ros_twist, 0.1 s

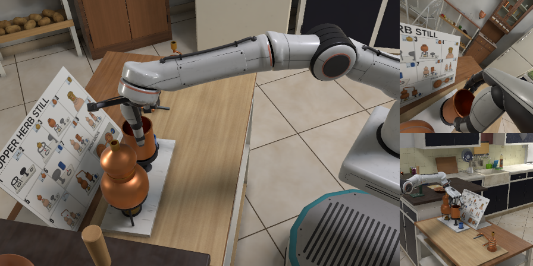R 688 443 962, 0 0 -100, 77 -64 0, 76, tips 21 16 177, 34 114 178, 9 114 178, -14 61 79, -31 59 73. Camera 59 1012 1788, 41 -56 -72, -82 -56 -3

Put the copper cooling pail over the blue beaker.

twist: {linear: {x: -0.002, y: 0.001, z: -0.024}, angular: {x: 0.00, y: 0.00, z: 0.00}}
gripper: {position: 0.061}
thumb: {thumb_x: 0.000, thumb_y: 0.000, thumb_z: 0.000}
index: {index_x: 0.000, index_y: 0.000, index_z: 0.000}
middle: {middle_x: 0.000, middle_y: 0.000, middle_z: 0.000}
ring: {ring_x: 0.000, ring_y: 0.000, ring_z: 0.000}
little: {little_x: 0.000, little_y: 0.000, little_z: 0.000}
